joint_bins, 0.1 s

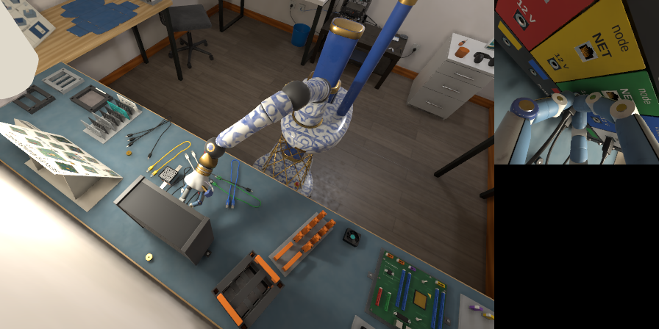R joints 6 55 -31 77 100 29 -30, 765 -260 132, 77 -11 -63, 19 -90 39, 3, tips 0 -11 146, 3 2 142, -11 10 146. Torso joints 515. Base. Camera 962 40 953, -49 -18 -85, -45 89 7

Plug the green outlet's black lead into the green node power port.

128 127 128 130 130 128 125 9 128 128 128 128 128 128 128 128 128 128 128 128 128
